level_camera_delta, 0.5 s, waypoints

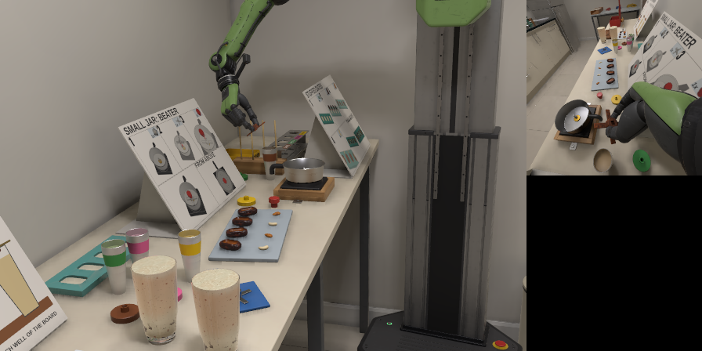R -46 327 1638, 61 78 -10, -42 22 -88, 8, tips 15 31 124, 16 62 125, 7 45 63, -10 43 55. Base. Camera 510, -1 28 96, 100 5 0

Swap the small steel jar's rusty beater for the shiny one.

R424459612511533498492t501513496i502488496r500500500 B500500500
